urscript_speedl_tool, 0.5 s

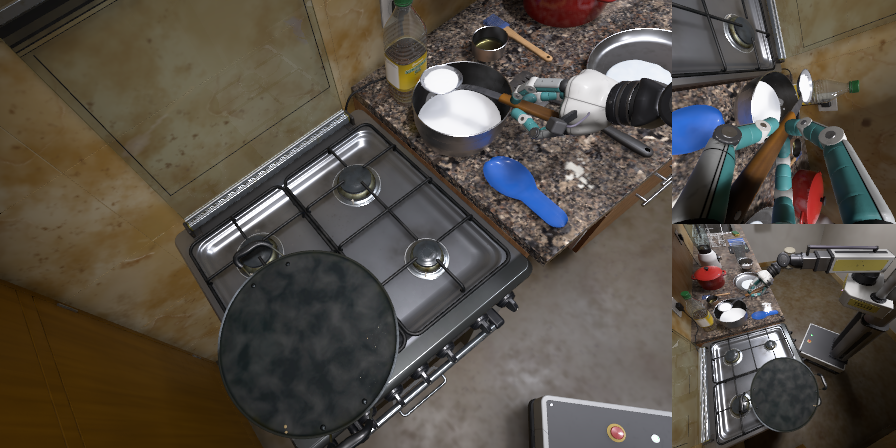R 214 597 508, -64 51 57, 25 -56 79, 12, tips 0 -15 146, 9 4 146, -15 7 146. Camera 809, -15 88 45, 99 17 0

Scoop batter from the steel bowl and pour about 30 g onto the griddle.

speedl(in_tool([0.115, -0.158, -0.037, 0.22, 0.22, -0.20]), a=5)
rq_move(255)
set_thumb([0.000, 0.000, 0.000])
set_index([0.000, 0.000, 0.000])
set_middle([0.000, 0.000, 0.000])
